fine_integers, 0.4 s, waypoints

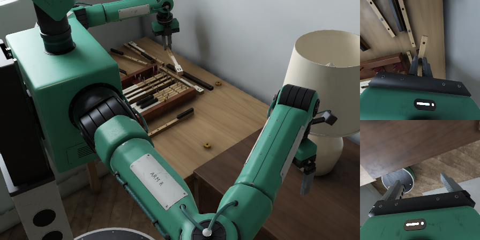R 416 -479 1058, 0 0 -100, 0 -100 0, 110. L 621 548 880, 1 1 -100, 97 -24 1, 11. Base. Camera -146 -1037 1824, 36 71 -61, 87 -49 -5
41610,-47856,105846,-31410,-9,49,11000,62121,54798,88046,-24717,-19389,-232,1135,0,0,0

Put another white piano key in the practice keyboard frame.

41586,-47879,105824,-31411,-9,26,11000,52902,49446,88353,-30304,-8441,42,35,18,-24,-5
